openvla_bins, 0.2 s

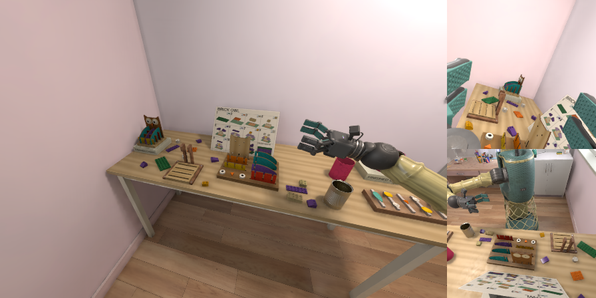R 281 -58 535, -89 -35 28, 44 -56 71, 112. Base. Head -8 33. Camera 571, 0 -84 -54

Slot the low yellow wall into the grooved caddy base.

124 107 137 128 133 141 255 128 128 128 128 128
